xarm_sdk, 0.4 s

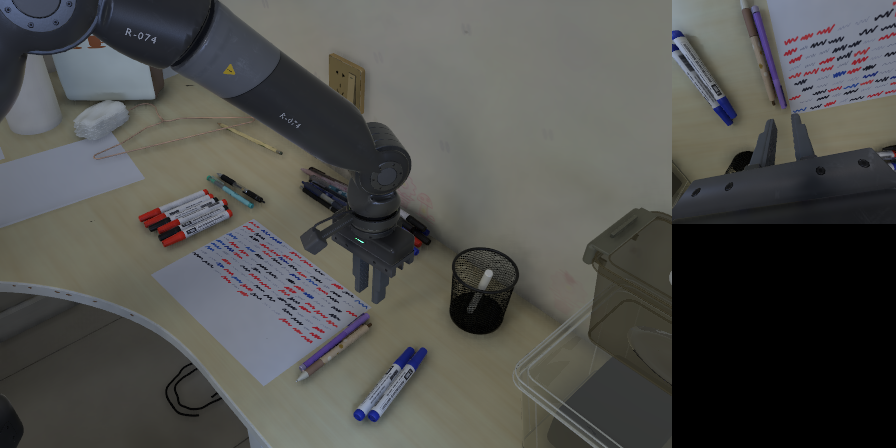R 351 -552 812, -1 0 -100, 64 77 -1, 22. Camera -282 -557 1457, 77 7 -64, 8 -100 0
arm.set_servo_cartesian([351.1, -552.3, 811.9, -179.7, -0.1, 140.2])
arm.set_gripper_position(173)

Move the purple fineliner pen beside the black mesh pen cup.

arm.set_servo_cartesian([355.5, -552.4, 776.1, -174.8, 0.0, 138.9])
